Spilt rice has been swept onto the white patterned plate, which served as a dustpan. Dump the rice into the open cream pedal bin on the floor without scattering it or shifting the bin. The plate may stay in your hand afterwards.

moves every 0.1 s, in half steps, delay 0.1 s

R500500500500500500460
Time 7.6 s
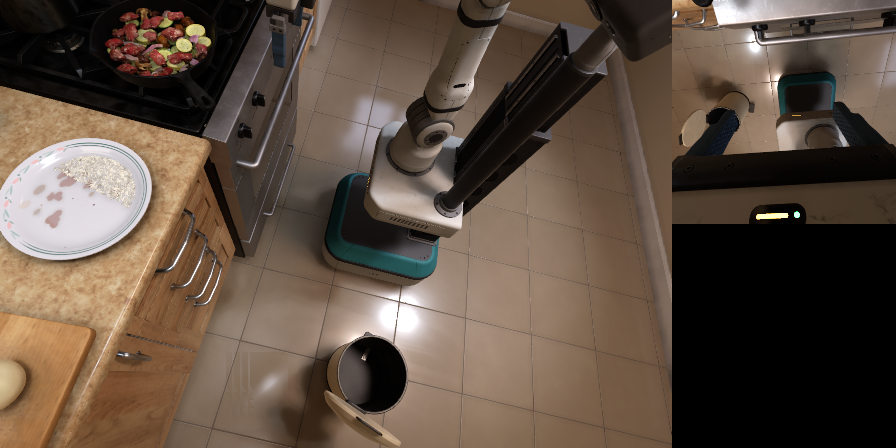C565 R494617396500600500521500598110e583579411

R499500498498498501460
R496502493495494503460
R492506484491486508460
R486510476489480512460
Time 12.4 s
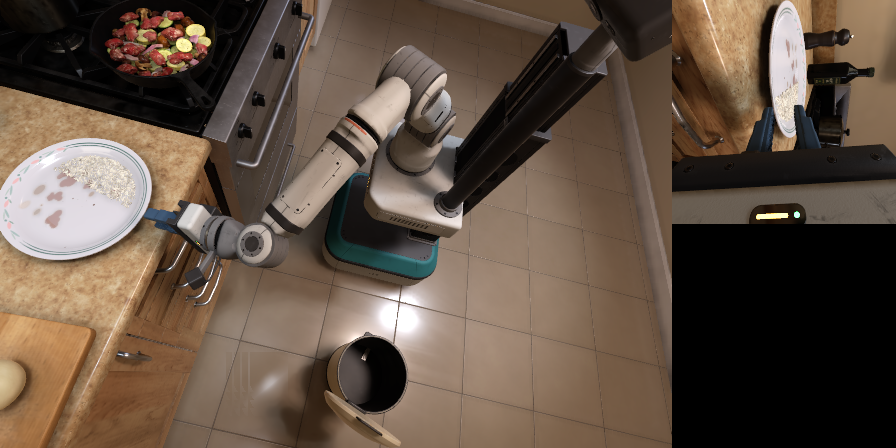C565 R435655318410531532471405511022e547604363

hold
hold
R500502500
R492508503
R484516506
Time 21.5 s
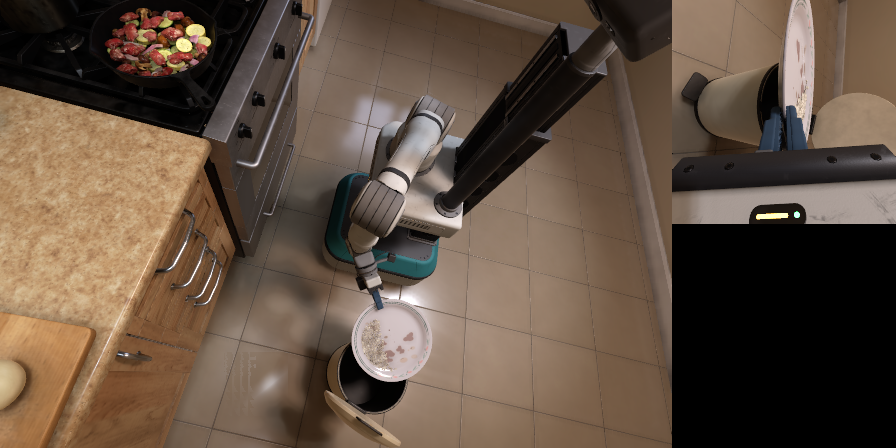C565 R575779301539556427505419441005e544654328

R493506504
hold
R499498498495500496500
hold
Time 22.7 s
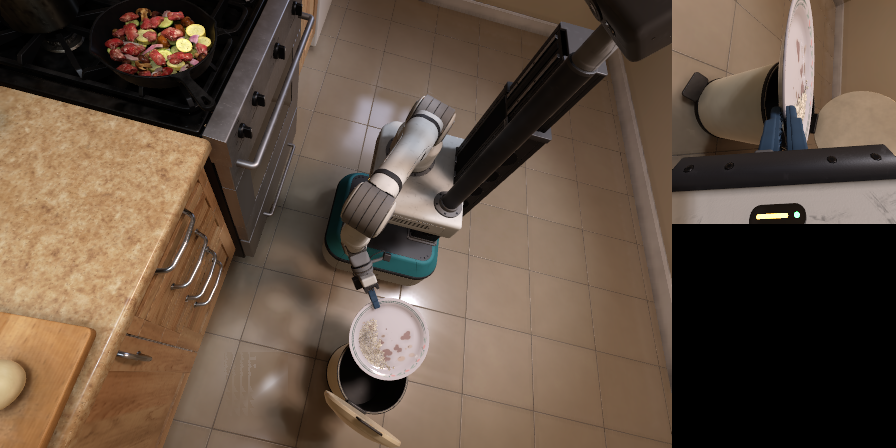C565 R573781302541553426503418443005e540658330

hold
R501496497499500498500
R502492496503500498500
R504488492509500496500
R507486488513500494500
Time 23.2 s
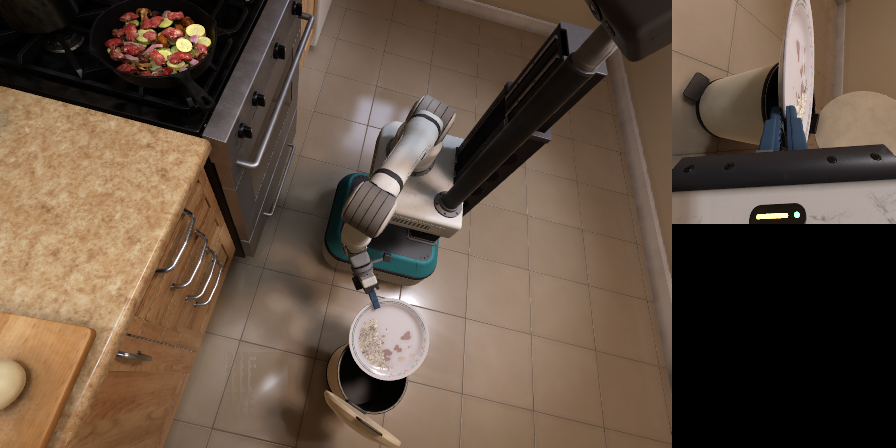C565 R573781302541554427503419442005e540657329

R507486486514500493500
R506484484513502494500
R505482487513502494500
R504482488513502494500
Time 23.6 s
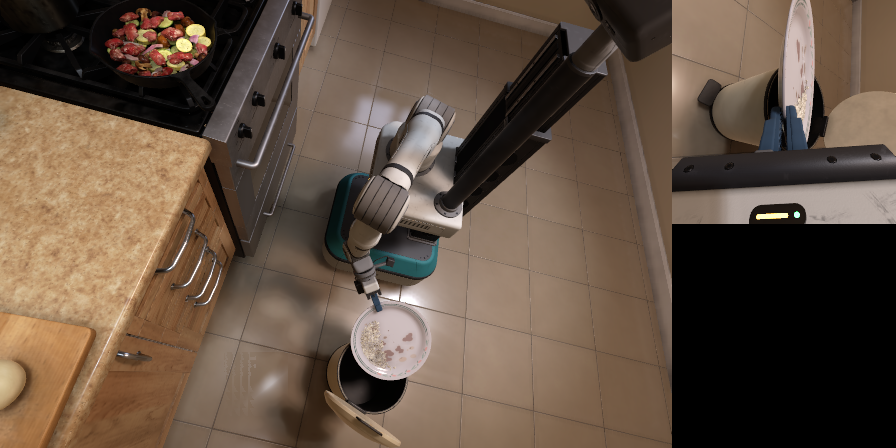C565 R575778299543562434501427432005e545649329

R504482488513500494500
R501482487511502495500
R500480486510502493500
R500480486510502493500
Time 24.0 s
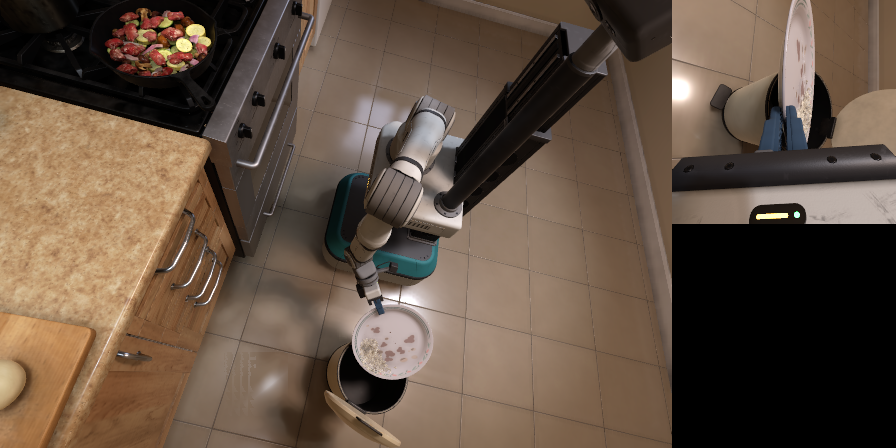C565 R576775297544568441498435424005e549642329

R502480484513502494500
R502478484516504494500
R499476481516504494500
R498474479516506492500
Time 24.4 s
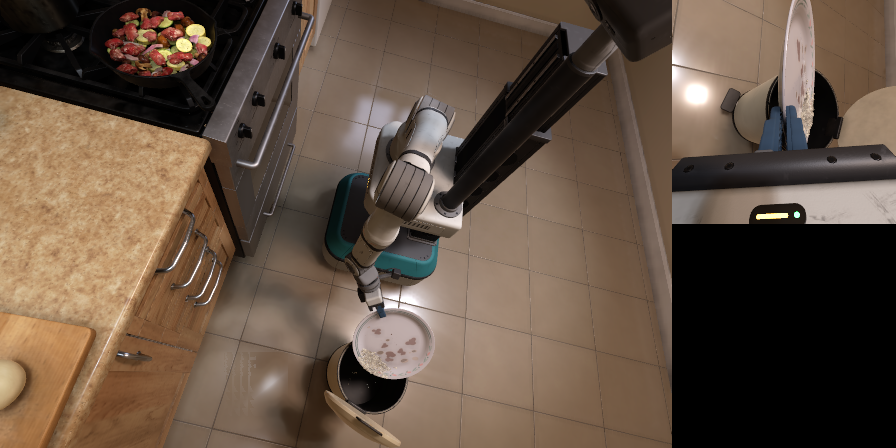C565 R576772294545573449495445417005e553636331

R499474477518506490500
R499472474519506489500
R498472472520506491500
R497472471522506490500
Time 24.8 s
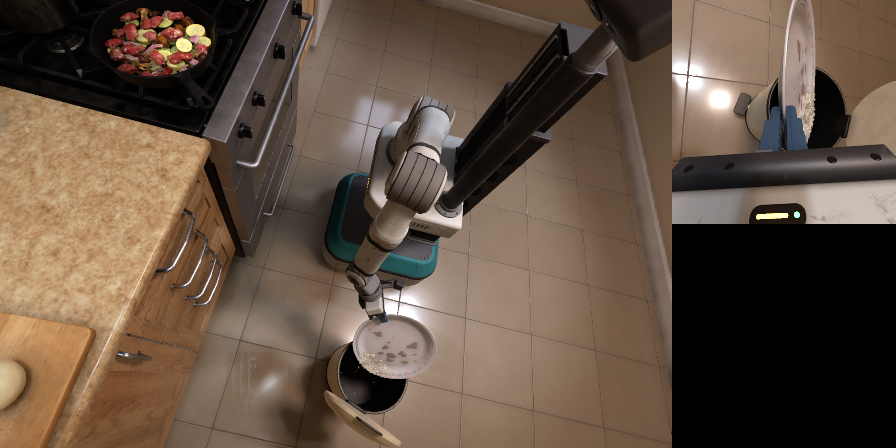C565 R576767290547578458489458410004e556631332

R496472469522506490500
R495474472524506489500
R495476472524506489500
R493476468525506488500
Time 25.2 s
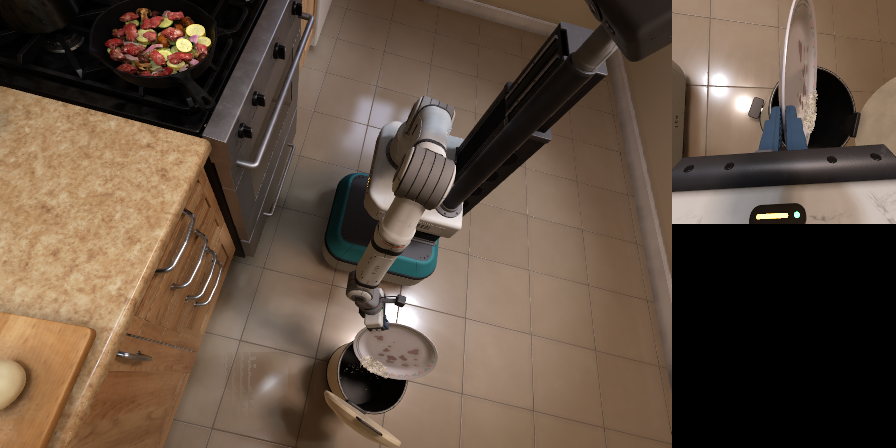C565 R575763284550581470484475405004e559628332

R491476465529506485500
R488476465533506485500
R485478464535508484500
R483478461534510482500
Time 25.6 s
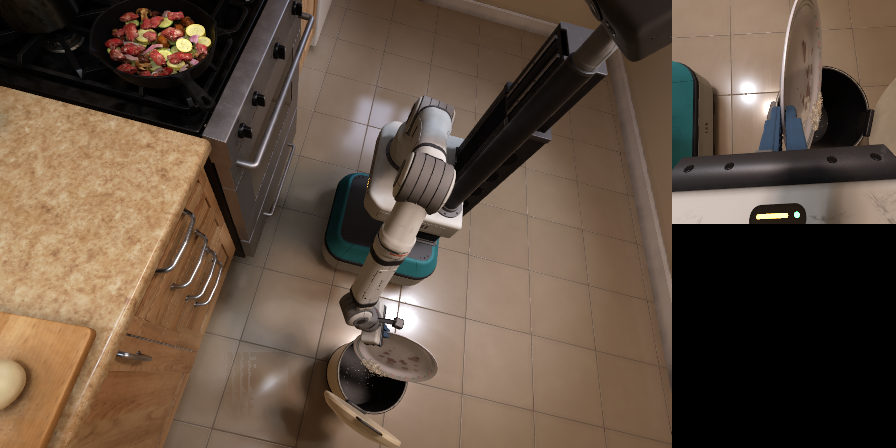C565 R573758277556582486479497402004e559631331

R480482460533514480500
R477484458531516482500
R475488459530516480500
R473492460529518478500
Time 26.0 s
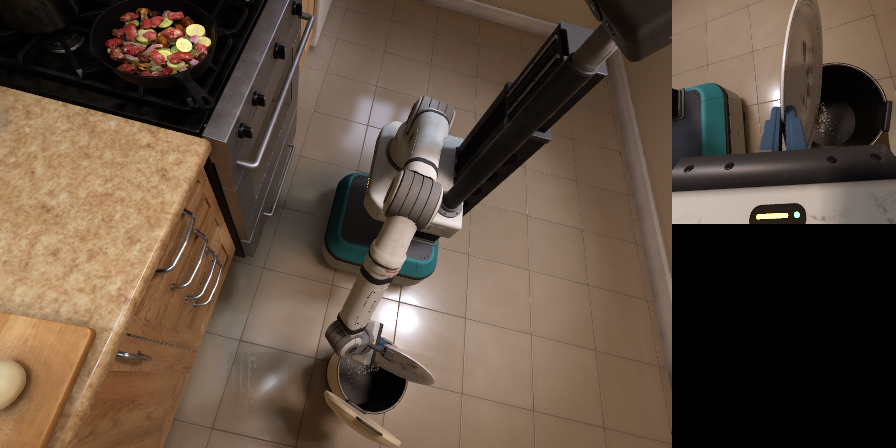C565 R570755269564577501472524407004e557641327

R471496464528518477500
R469498468528520477500
R468502474528520477500
R467506476528520477500
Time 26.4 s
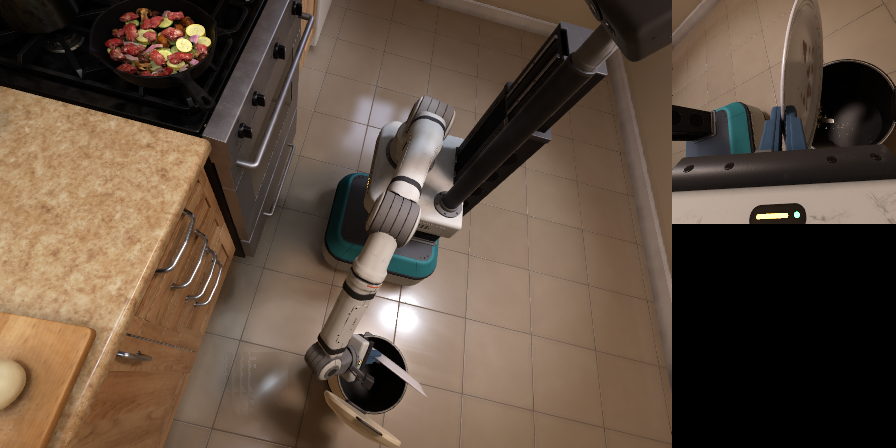C565 R564754262575566508467547418004e551658323

R471506481523518477500
R473508489520516479500
R479504495513512484500
R489502498508506490500
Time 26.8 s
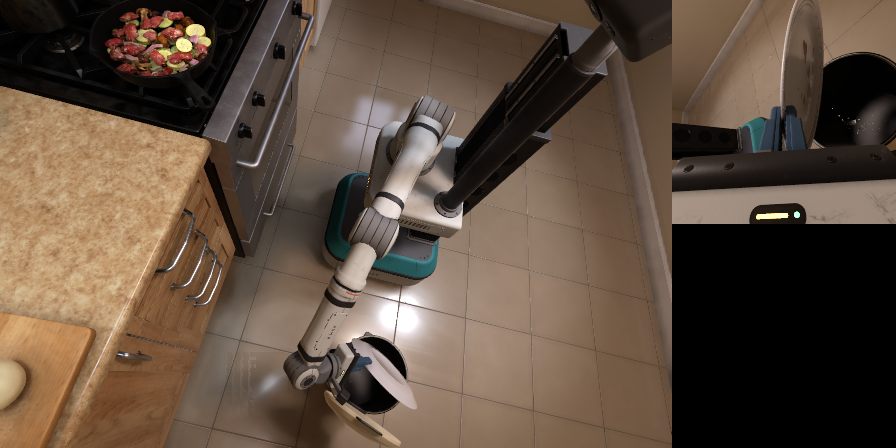C565 R558756258584553508466565433004e546677324

R494498499503502493500
hold
R500498500
R502498499501500497500
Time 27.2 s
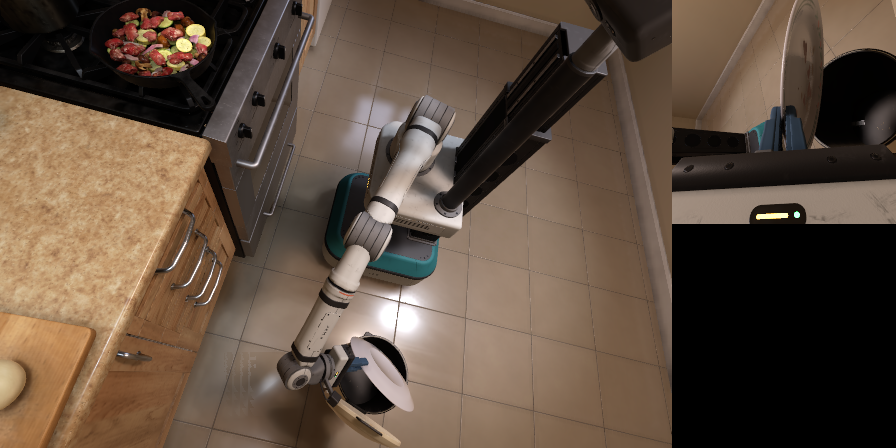C565 R556757258587549508467570436004e545683324

hold
R501498502
R501496502501502497500
hold
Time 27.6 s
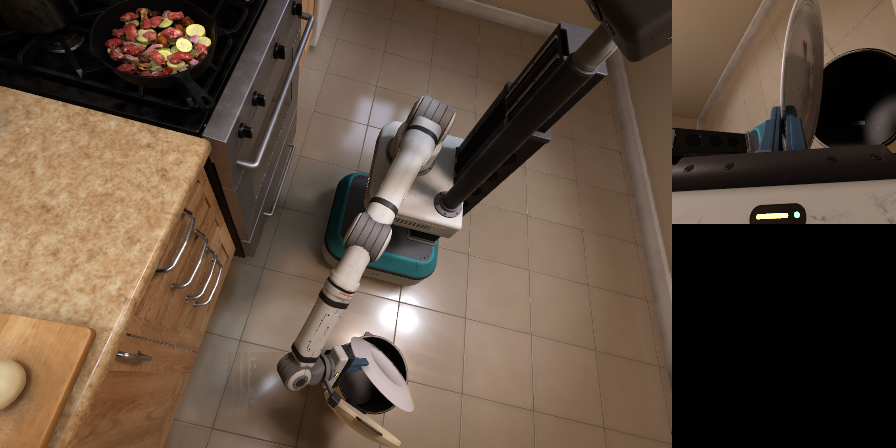C565 R556757257587549508467570437004e545683324

R500496500501500497500
R501492502497498499500
R506484501494496502500
R515466504488492508500
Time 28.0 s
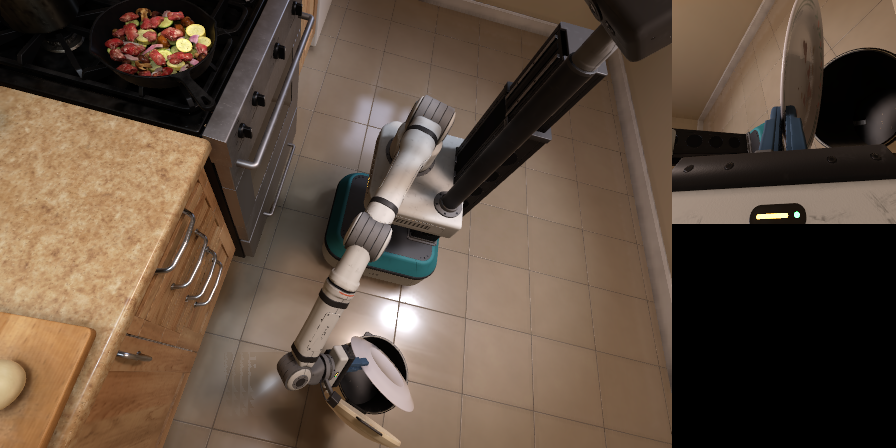C565 R556757258587549508466570437004e545682324

R523452509485486513500
R529440514478484517500
R531438518476482518500
R530440523473482518500
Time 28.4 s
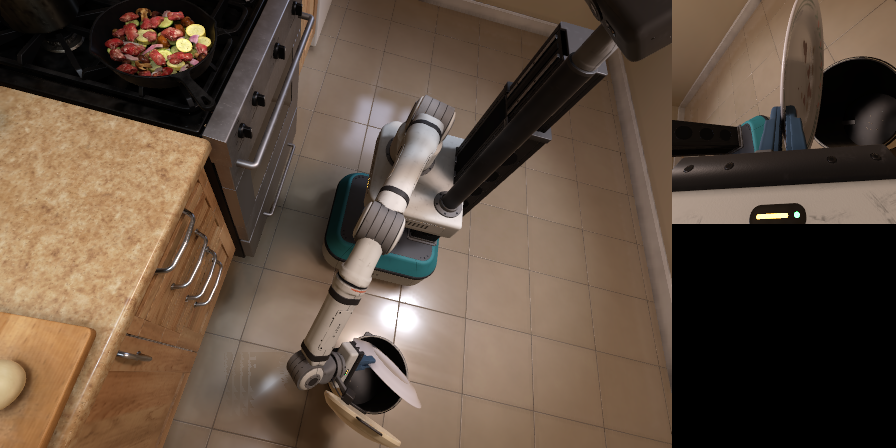C565 R560749259581558509465559427004e548664324

R531444528473482518500
R530448530472482516500
R527450533472482516500
R523454535471484515500
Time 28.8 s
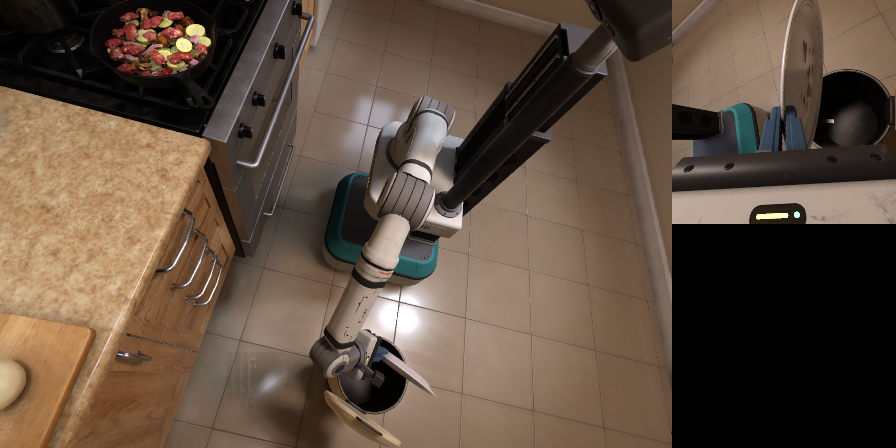C565 R566738264571570506468540414004e555640328

R523458538470486516500
R520464537471486515500
R517470532475488512500
R511480524480492506500
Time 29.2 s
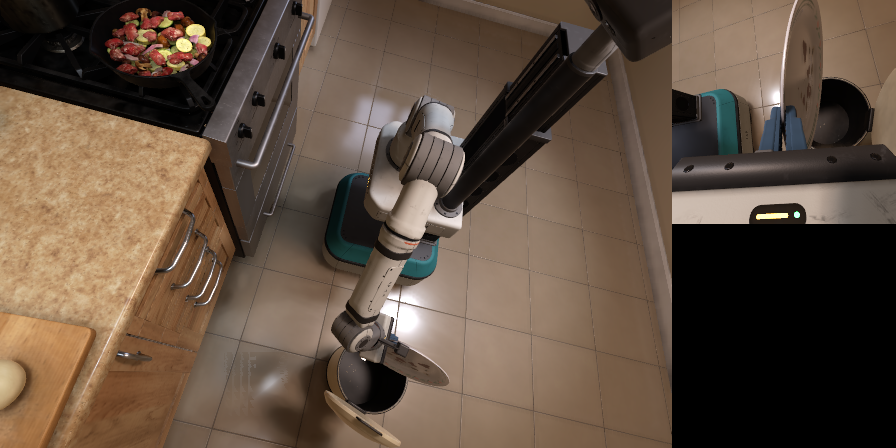C565 R571730272561579497474517405004e561621337

R507486517485496503500
R504492509491498501500
hold
hold
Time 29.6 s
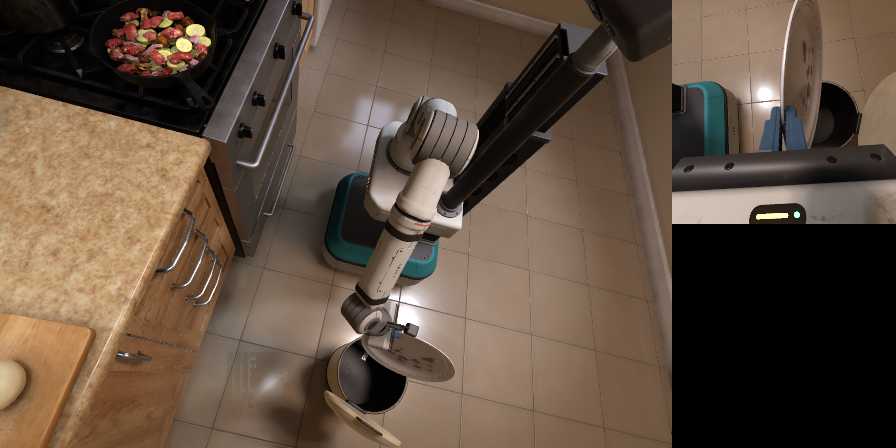C565 R573727275558581491477506403004e564614342

hold
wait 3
R500498500
R500498500497500499500
hold
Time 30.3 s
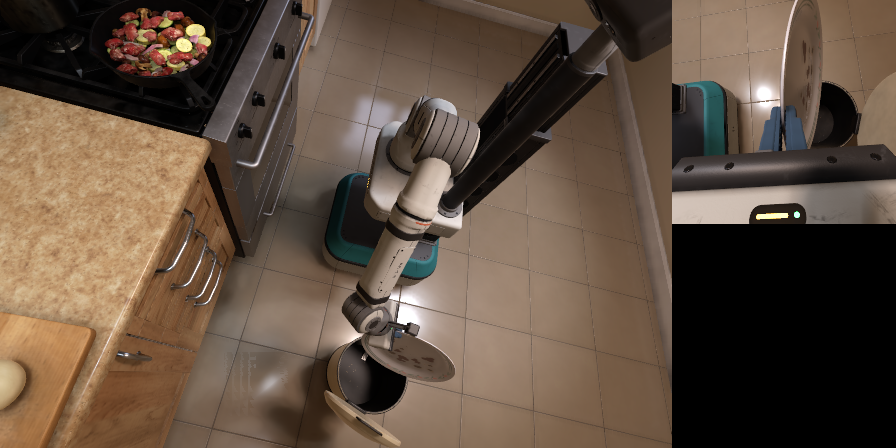C565 R573727275558581491477506403004e564614342

hold
hold
hold
hold
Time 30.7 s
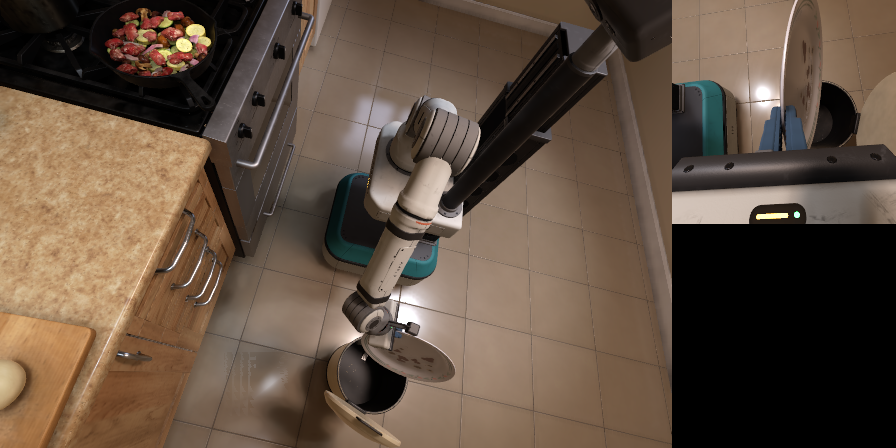C565 R573728275558581491477505403004e564614342

hold
hold
hold
hold
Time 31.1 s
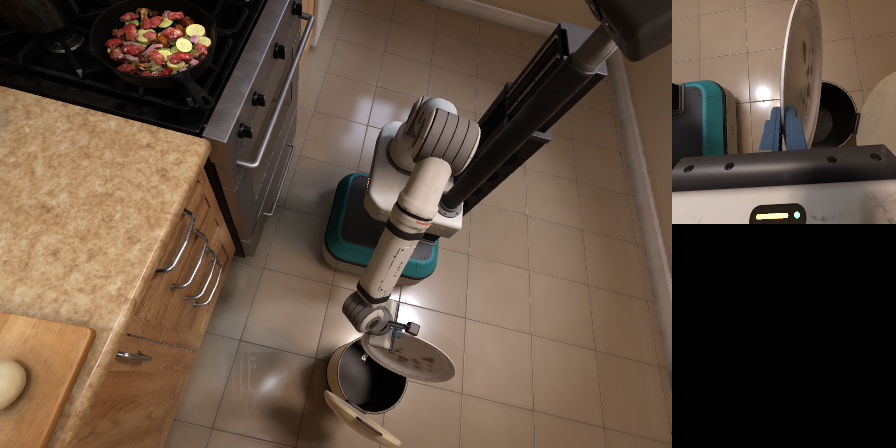C565 R573728275558581491477505403004e564614342

done
